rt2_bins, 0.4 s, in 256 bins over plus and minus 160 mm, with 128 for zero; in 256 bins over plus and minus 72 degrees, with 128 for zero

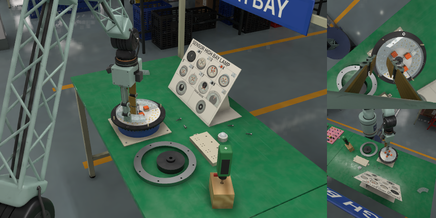R 549 -479 122, 0 0 -100, 70 -71 0, 42. Camera -592 -102 913, 76 -36 -54, -43 -90 -1

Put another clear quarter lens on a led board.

0 128 127 124 128 128 129 202
